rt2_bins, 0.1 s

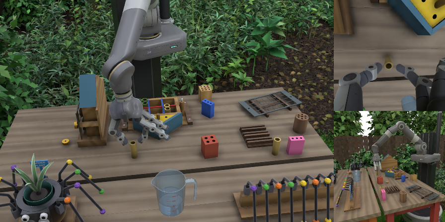R 581 -283 86, 3 7 -100, 38 92 7, 35, tips 0 -31 176, 30 122 159, 0 27 178, -30 124 157. Base. Camera 1534 -568 863, -76 34 -56, 43 90 -4

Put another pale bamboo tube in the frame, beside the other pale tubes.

0 127 128 125 128 128 128 211 128 128 128 128 128 128 128 127 128 128 128 128 128 128 128
